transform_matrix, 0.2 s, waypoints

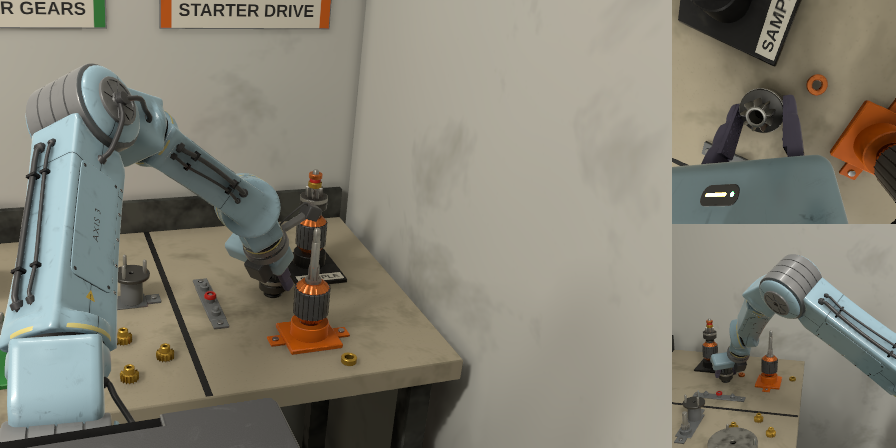R 595 -377 32, 30 -43 -85, -82 -57 1, 45. Camera -551 19 688, 84 -35 -41, -35 -93 8
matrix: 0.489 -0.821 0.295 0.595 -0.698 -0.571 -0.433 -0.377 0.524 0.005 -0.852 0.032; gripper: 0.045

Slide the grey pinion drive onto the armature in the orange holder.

matrix: 0.496 -0.815 0.298 0.588 -0.693 -0.579 -0.429 -0.371 0.522 0.006 -0.853 0.053; gripper: 0.035
